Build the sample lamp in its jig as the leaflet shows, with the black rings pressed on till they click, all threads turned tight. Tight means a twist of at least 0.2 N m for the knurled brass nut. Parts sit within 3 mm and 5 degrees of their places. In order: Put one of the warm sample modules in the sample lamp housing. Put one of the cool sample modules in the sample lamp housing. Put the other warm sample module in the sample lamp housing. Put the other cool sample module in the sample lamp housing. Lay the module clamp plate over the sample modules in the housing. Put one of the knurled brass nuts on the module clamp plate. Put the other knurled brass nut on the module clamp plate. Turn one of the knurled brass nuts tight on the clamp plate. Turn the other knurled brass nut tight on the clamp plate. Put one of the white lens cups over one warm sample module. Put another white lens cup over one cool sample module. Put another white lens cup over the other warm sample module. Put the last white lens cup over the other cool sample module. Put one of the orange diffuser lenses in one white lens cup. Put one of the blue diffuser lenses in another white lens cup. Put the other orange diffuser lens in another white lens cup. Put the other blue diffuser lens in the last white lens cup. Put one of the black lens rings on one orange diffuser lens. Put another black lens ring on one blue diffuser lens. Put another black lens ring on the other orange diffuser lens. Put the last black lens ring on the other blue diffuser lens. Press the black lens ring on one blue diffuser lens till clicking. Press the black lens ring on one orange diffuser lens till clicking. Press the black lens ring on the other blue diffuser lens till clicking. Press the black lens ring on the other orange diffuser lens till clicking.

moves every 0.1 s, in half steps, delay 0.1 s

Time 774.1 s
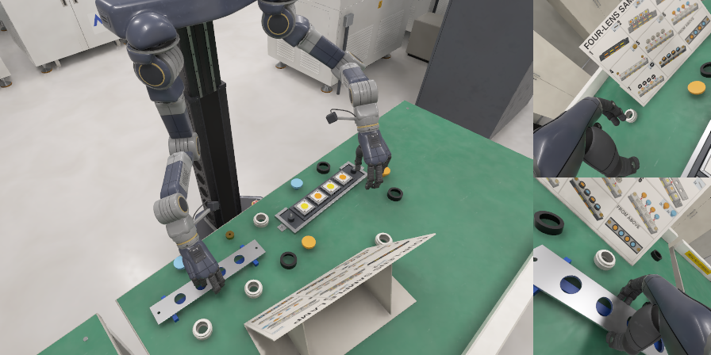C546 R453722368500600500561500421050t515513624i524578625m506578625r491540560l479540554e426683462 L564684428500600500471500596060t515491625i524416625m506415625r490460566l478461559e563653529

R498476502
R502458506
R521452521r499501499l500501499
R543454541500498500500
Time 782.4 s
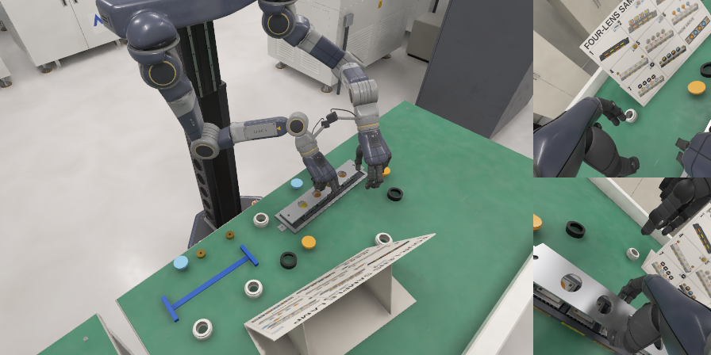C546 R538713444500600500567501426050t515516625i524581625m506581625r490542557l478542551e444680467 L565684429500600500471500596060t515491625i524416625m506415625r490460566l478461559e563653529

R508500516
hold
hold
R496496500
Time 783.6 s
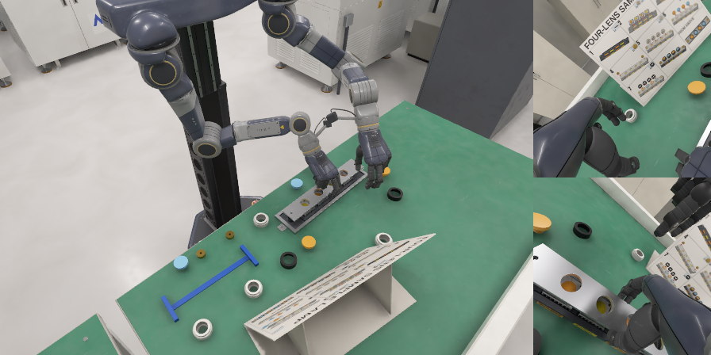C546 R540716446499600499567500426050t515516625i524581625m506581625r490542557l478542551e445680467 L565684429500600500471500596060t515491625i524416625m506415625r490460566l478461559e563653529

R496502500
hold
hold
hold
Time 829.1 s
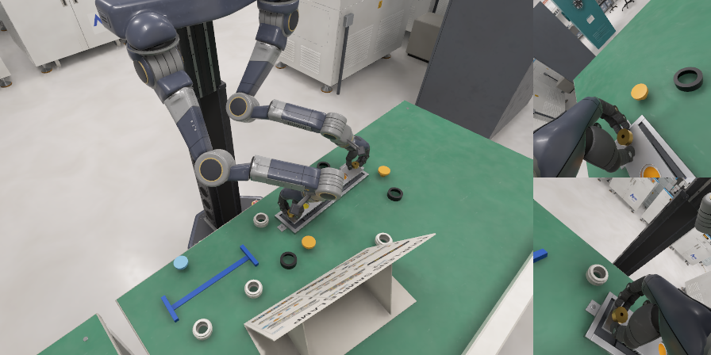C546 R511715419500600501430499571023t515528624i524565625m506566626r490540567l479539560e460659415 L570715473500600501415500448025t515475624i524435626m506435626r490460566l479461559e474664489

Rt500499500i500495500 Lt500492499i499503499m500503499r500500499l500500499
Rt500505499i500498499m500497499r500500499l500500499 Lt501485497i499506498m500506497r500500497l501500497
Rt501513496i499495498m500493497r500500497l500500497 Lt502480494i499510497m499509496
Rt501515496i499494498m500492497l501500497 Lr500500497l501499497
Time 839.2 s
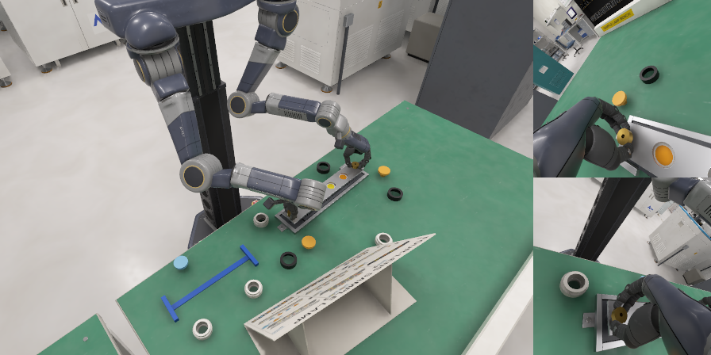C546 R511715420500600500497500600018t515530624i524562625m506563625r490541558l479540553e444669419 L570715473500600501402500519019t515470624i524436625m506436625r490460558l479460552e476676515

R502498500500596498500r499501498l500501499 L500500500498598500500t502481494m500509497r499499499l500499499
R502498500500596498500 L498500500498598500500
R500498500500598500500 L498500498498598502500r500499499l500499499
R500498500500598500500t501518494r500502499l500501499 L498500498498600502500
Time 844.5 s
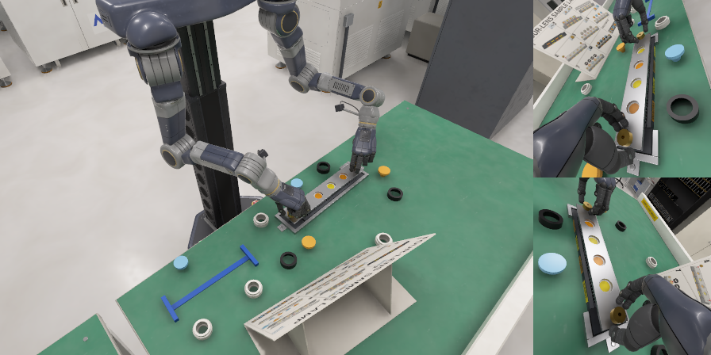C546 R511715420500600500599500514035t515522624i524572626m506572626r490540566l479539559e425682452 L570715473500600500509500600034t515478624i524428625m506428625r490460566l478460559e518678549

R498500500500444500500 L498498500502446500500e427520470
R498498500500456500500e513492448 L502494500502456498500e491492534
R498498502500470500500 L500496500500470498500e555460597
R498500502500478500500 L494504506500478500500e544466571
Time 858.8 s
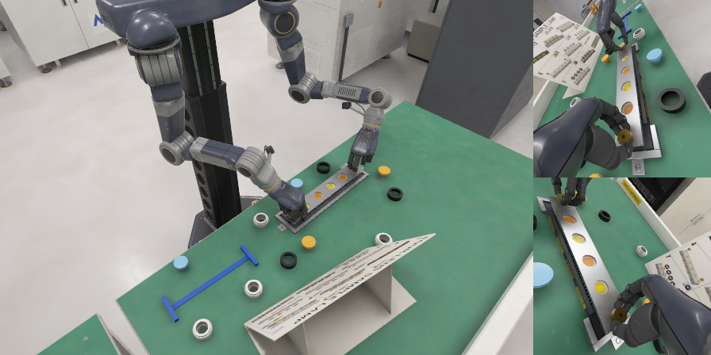C546 R511715420500600500592501461018t515529624i523562625m505563625r490543556l478542551e420682463 L570715473500600500561499579017t515469623i524437625m505437624r490457556l478458551e532676540

R498498498500586500500 L496498500498586500500e592454485
R498498498500586500500 L496498500500584500500
R496498498500584500500 L496498500500584500500
R496500498500588500500 L494498500500588500500
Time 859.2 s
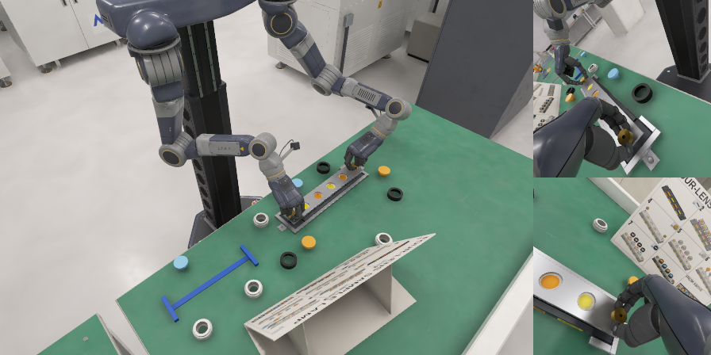C546 R511715420500600501550500413018t515530624i523562625m505563625r490543556l478542551e422682456 L570715473500600500597500525017t515469624i524437625m505437624r490457556l478458551e550666535

R496500498500596502500e575488394 L494498500500594500500e563446454
R494498498500598502500 L494498498500598500500e573426458
R494498498500596502500 L496498500500594500500e569416458
R496498500500566502500 L496498502500562500500t500481494m501506498e543442469
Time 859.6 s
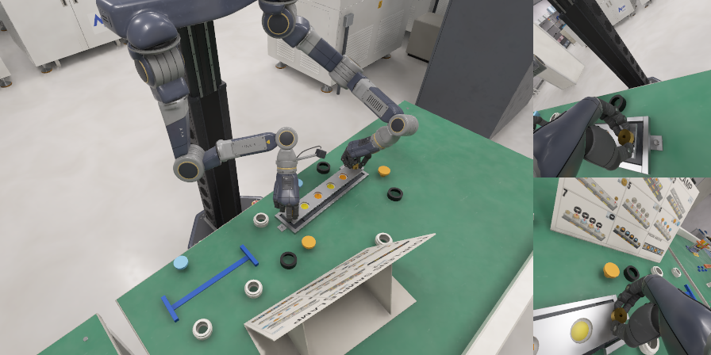C546 R512715419501600499480500402018t515530624i523562625m505563625r490543556l478542551e439679439 L570715473500600500589500454017t516470624i524437625m505438624r490457556l478458551e564651525

R494498500502526502500 L496498502500524500500
hold
hold
Rt501518495i499492498m500492497 Lt500484495i498508498
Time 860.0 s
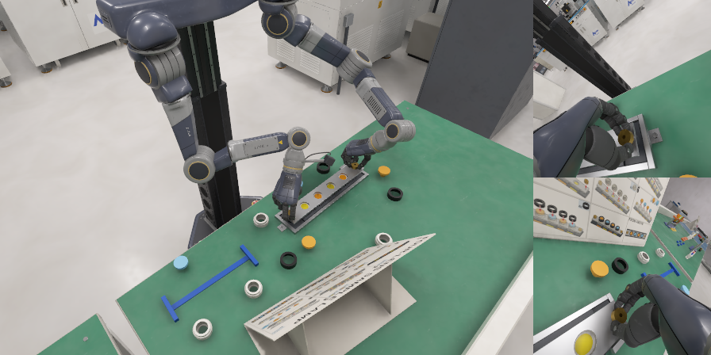C546 R512715420501600500469500405019t515529624i524562625m506564625r490543556l478542551e443678438 L570715473500600500584500445018t515470624i524437625m506437625r490457556l478458551e566648524

R494498502t500507498i500497499m500497499 Lt500493498i499503499m500503499
Rt500499500i500501500m500501500 Lt500501500i500499500m500499500
Rt500498500i500502500m500502500 Lt500502500i500498500m500498500
Rt500497500i499503500m500503500 Lt500502500i500497500m500497500
Rt500497500i499503500m500504500 Lt500503500i500496500m500496500
Rt500497500i500503500
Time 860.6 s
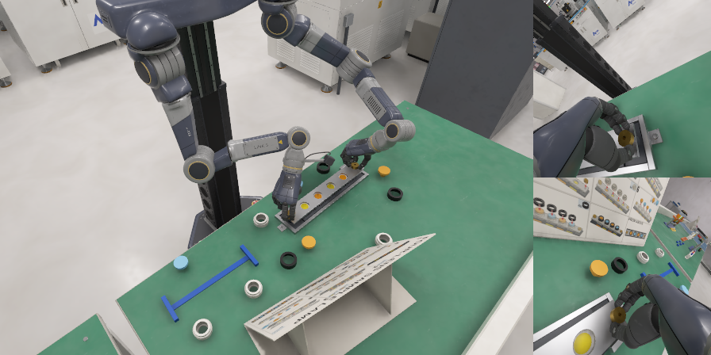C546 R511715420500600500469500405026t515526624i523566625m506567625r490543556l478542551e443678438 L570715473500600500584500445025t515474624i524434625m506434625r490457556l478458551e566648524

hold
Ri500503500m500501500r500498504l501498502 Lt500502500i500498500m500497500r500501502l500501501
R498498500500488500500t500497500i500504500m500503500r500499503l500499503 L498498500500488500500t500503500i500497500m500496500r500502506l500501503
R498498500500470500500m501503500r500498507l501498506 L498498500500470500500r500501504l500501503
R496500500500444500500t500498500r500499504l500499504 L496498500500444500500r500503504l501502506
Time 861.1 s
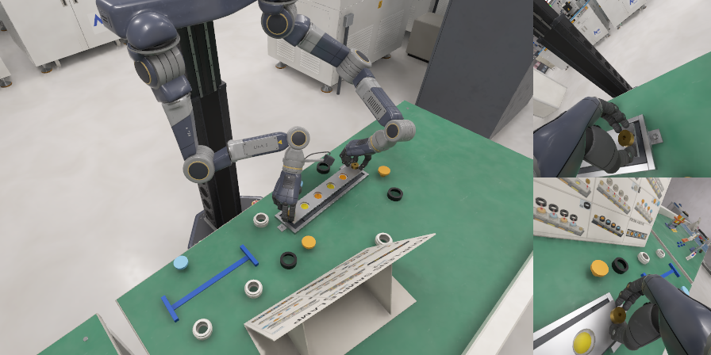C546 R511715420500600500476500403032t515523624i523570625m506570625r490542559l478541553e440679438 L570715473500600500587500451032t515477624i524430625m506429625r490459559l478459553e566650526

R496500500500418500500r500500504 L496498500500418500500i499499500r500502504e479526553
R496500502500408498500r500500502l500500502 L496498500498408500500l500500503
R498498502500410498500r500500502 L498496502500410498500l500500502
R498496502498412498500r500500502 L498498502500412500500r500500502
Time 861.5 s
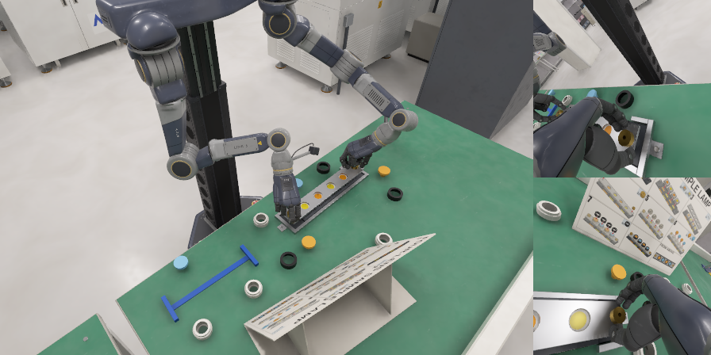C546 R511715420499600501535502406035t515522624i523571626m507572625r490541564l478539558e423682453 L570715473500600500599500510034t515478624i523429625m506428625r490461564l478461558e559657539

R498498500498414498500r500500502l501500501 L498500500500414500500e444540560
R498500498498416498500r500499501 L498500498500416500500r500499501
R498500496500416498500r500499501l500500501 L498498500500416500500r500499501
R498498498500416498500 L498498500500414500500
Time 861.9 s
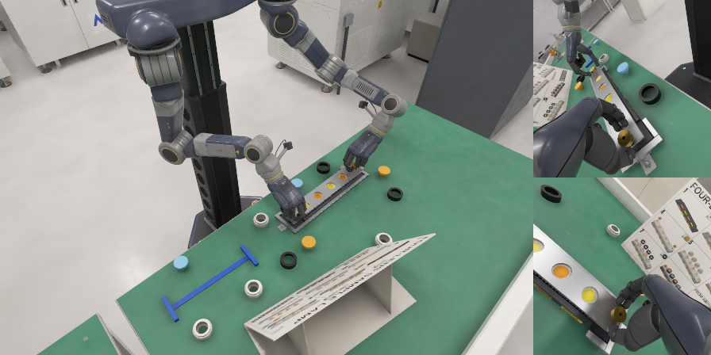C546 R511715420499600500585501447035t515522624i523571626m507572625r490540566l479539559e420682464 L570715473500600500572500569034t515478624i523428625m506428625r490460565l478461559e544667550

R498498500500410498500 L496500500500410498500e397548521
R496500498500408498500 L496500500500410498500
R496500498500424498500 L496496500500424500500
R498500500500442500500 L496496498500442500500
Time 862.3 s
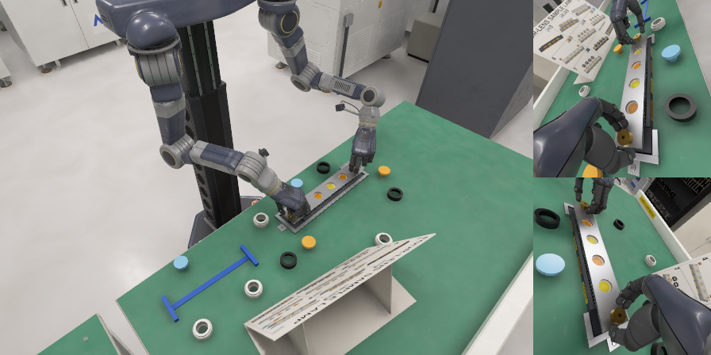C546 R511715420500600500599500511035t515522624i523571626m507572625r490540566l478539559e423682453 L570715473500600500513500599034t515478624i523428625m506428625r490460566l478461559e520677551

R498500500500450500500 L498500500500450500500
R498498500502452500500 L502498500502454500500e464504503
R498498500502458500500 L500496500502460500500e532470577
R498500502500464500500 L496500504500464500500e548460589
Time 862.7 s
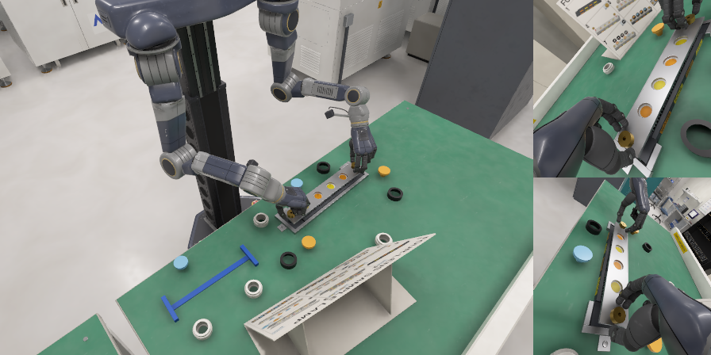C546 R511715419500600500588500548035t515522624i523571626m507572625r490540566l478539559e426681441 L570714472500600500475500597034t515478624i523428625m506428625r490460566l478461559e514677554

R498500504500466500500 L496502504498466500500e532470557
R498500502500466500500 L496500502498466500500e521480531
R498500500500466500500 L496498500500466500500e514488518
R498500500500460500500 L498500500500458500500e508494506
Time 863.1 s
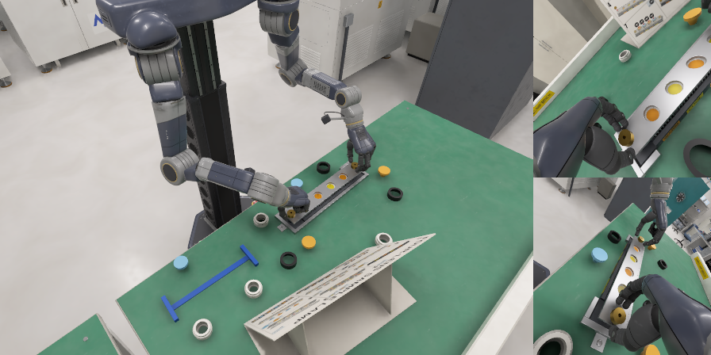C546 R511715420500600500572500569035t515522624i523571626m507572625r490540566l478539559e429678433 L570715473500600500450500587034t515478624i523428625m506428625r490460566l478461559e519672563

R498498500500442500500 L498500500500440500500e500504492
R498498500500426500500 L498498500500424500500e497514474
R498500500500414500500 L498498500500412500500e505520456
R498500500500410500500 L498500500500406500500e512522440
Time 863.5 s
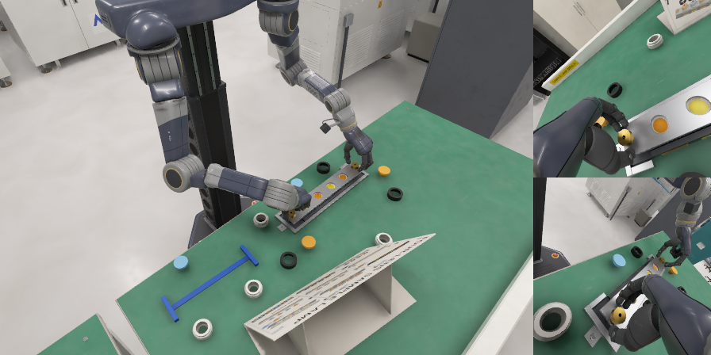C546 R511715420500600500531500595035t515522624i523571626m507572625r490540566l478539559e438671420 L570715473500600500415500553034t515478624i523428625m506428625r490460566l478461559e519674559

R500498500500424500500 L498498500500420500500e510520438
R500498502500444500500 L498498502500440500500e492522440
R498498502500454500500 L498500502500452500500
R496498502500454500500t500501500i500498500m500498500 L496500502502454500500t500499500i500501500m500501500e458524431
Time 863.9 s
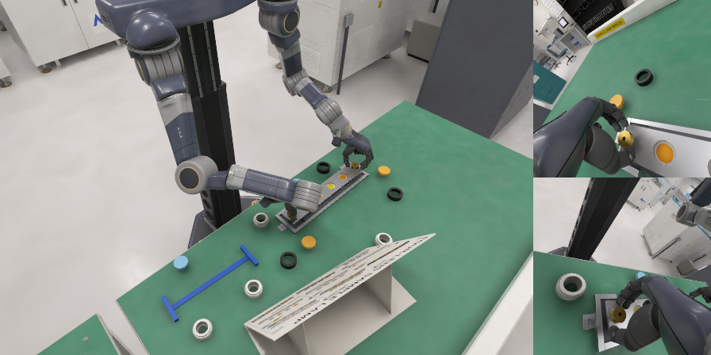C546 R511715419500600500478500598035t515522624i523571626m507572625r490540566l478539559e449663413 L570715472500600499400500501034t515478624i523428625m506428625r490460566l478461559e517679545

R496498500500456500500t500504499m500498499 L494502504502454502500t500497500i500502500e488512444
R498500500500458500500t500501500m500499500 L494502504502456502500t500500501i500501500m500500501
R500500500498458500500t500506499i500497499m500497499r500500499 L498500502500458500500t500496500i500502500m500502500
R500500502498458500500t500499501i500499500m500500501r500501500 L500500500500458498500t500501500i500501500m501500500
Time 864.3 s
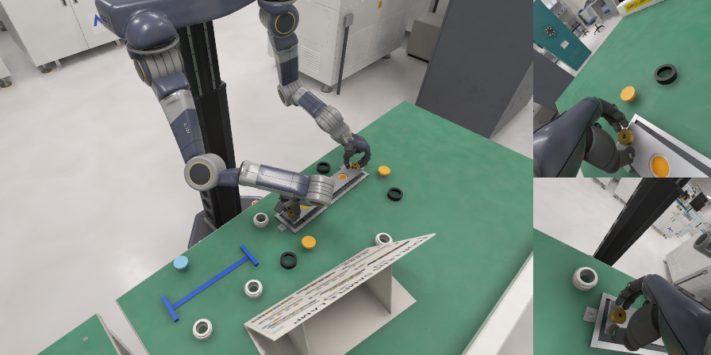C546 R511715419500600500447500585031t515524624i523570625m507570625r490540566l478539559e456659412 L569715473500600500406500467032t515477624i523430625m506429625r490460566l478461559e519681536

R498498502500462500500t500504500i500497500m500498500r500500499 L500498500500462500500t500499500m500501500
R498498500500478500500t500498500i500501500m500501500r500500501 L498496500500480500500m500501500
Rt500499500 L496498500500494500500
hold
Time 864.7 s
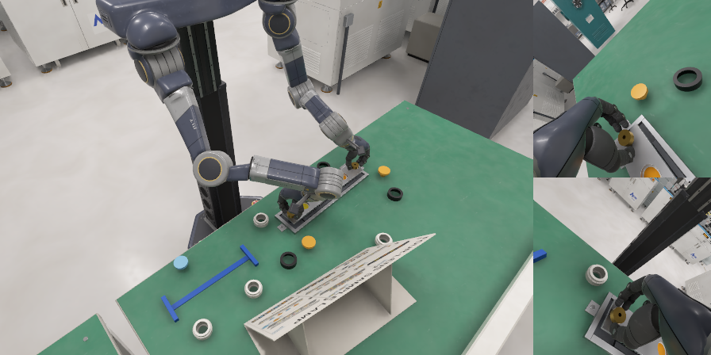C546 R511715419500600500430500571028t515526624i523568625m507569625r490540566l478539559e459657412 L570715473500600500415500447030t515475624i523431625m506430625r490460566l478461559e525679532

Rt500504500i500496500m500496500 L498498502t500495500i500505500m500505500
Ri500496500
Rt500504500i500496500m500496500r500500499 Lt500495500i500505500m500505500
Rt500504500i500496500m500496500 Lt500501500i500505500m500505500
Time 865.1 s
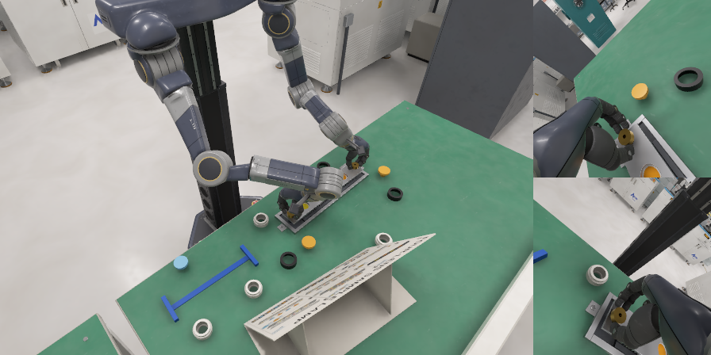C546 R511715419500600500430500571023t515528624i523565625m507566625r490540567l478539559e459657412 L570715473500600500415500447022t515472625i523435625m506435625r490460566l478461559e525679532

Rt500498500i500496500m500495500 Lt500499500i500501500m500501500
Rt500505498i500498499m500498499 Lt501488497i499505498m500504498r500500498l501500499
Rt501515495i499494498m499494497r500500497l501500498 Lt502478493i499509497m500508496r500500497l501500497
Rt502525492i498490497m499491496 Lt503474490i498512496m500511495
R498498502500504500500t503524492i498490497m499490496r500500497l501500497 L498500502500506500500t503475491r500500497l501500497
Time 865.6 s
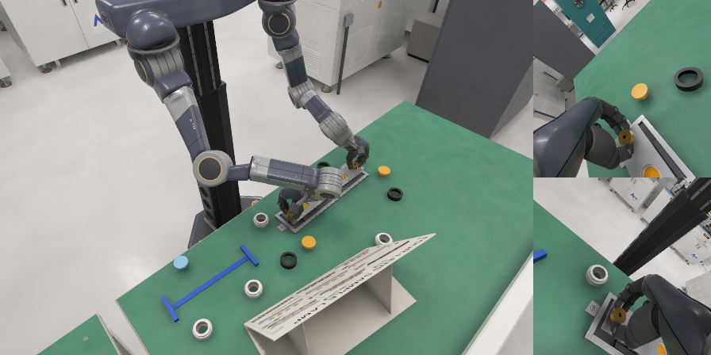C546 R511715419500600500430500571019t515530623i524564625m506564625r490540564l479539558e459657412 L570715473500600500415500447019t515470624i524436625m506436625r490460564l479461557e525679532

R498498502500518500500i498489496m500489495r500500497 L500498502500520500500i498513496m499512495r500500497
R496498502500534500500t503523492i499488496r500500497l500500498 L500498502500532500500l500500498
R496498502500544500500m500489496r500500497l500500498e472512495 L498500500498542500500r500500497l500500498e424514514
R498498502500548500500m500490496r500500497l500501498 L496500500498550500500t502479493i499510497m500507497l500500498
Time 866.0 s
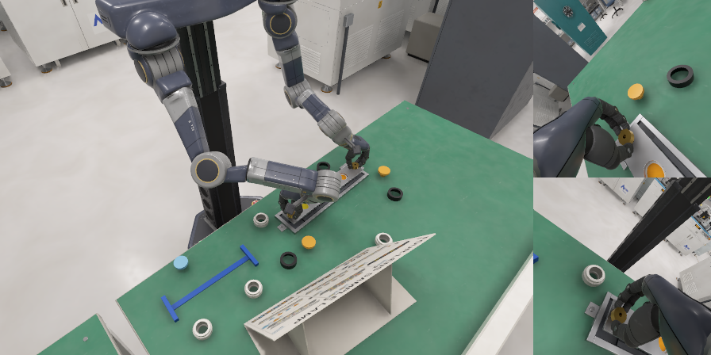C546 R511715419500600500444500583018t515530624i524563625m506563624r490540561l479540556e455659412 L570715473499600500407499463018t515470624i523436625m506438624r490460561l479461555e514681535

R498498502500550500500 L498498498500552498500t501480493r500499497l500499498e339506454
R498498502500556498500i497490497r500501498l500501498 L498498496500556498500t501478492i499512496m500508496l500499498
R498498502500568498500 L496500498500570498500t502475491i498513496m500510496
R498498502500580500500 L498500500498582498500t503475491r499499499l500499499
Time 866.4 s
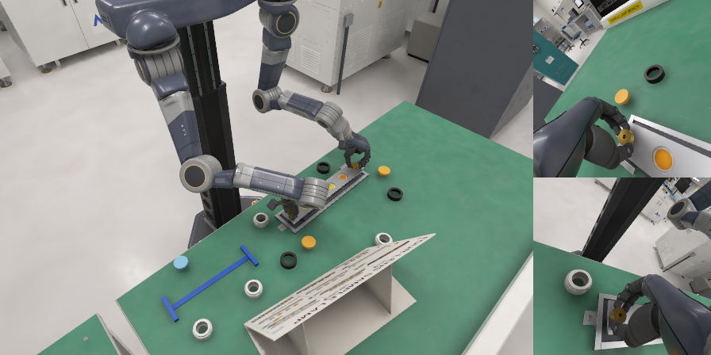C546 R511715419500600500482500598018t515530624i524563625m506563625r490541558l479541553e445666414 L570715473499600500400499504018t514470624i524436625m506437625r490459558l479460552e485680526

R498498502500586500500i498489496r499501498l500501498 L498500500498588500500
R498498502500588500500 L498500500500590500500r500499499l500499499
R500498502500590500500 L498500500500594498500
R500498502500596498500r500502499 L496500500498600500500
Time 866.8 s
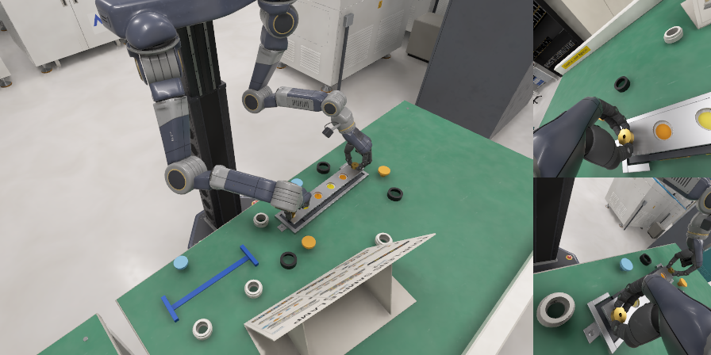C546 R511715420499600500547500588018t515530624i524563625m506564625r490541556l478542551e432676427 L570715473500600501424499565018t515470624i523436625m506437625r490458557l478459551e487681528

R500498500500600498500 L496500498498604500500r499499499
R500498500500602500500 L496500498498604500500
R500498500500602500500 L496500498498604502500
R500498500500602500500 L496500498500604502500e623488531
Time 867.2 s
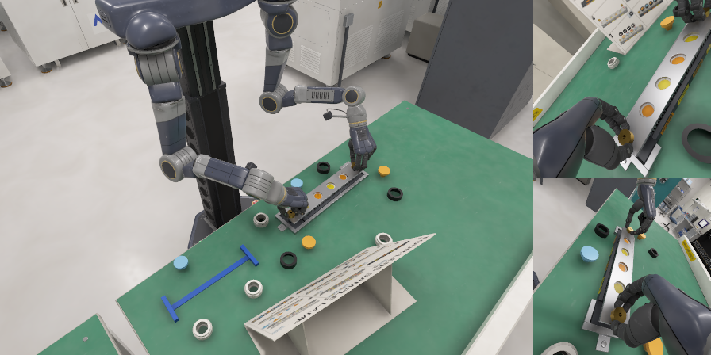C546 R511715420500600501595500531018t515530624i524563625m506564625r490543555l478542551e424682451 L570715473500600500493500600018t515470624i523437625m506437625r490458556l478459551e508682532

R498498500498598500500 L496498498500600500500
R498498500498592500500 L496500500500594500500
R498498500500588500500 L494500500500590500500
R498498498500586500500 L494498500500586500500t502478492i499511496m500508497r500499500
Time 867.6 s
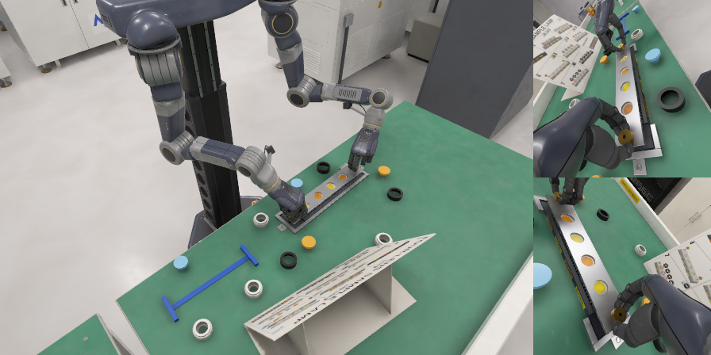C546 R511715420500600501591501459018t514530624i524563625m506564625r490543555l478542551e420682464 L570715473500600500563499578017t515470624i523437625m506438625r490458556l478459551e532676535

R498498498500582500500 L494498500500582502500t503475491i499512496m500509496
R496498498498558500500t507524491 L496498500500558502500
R496498498498526500500 L496498502500524500500t500475491i498513496
hold
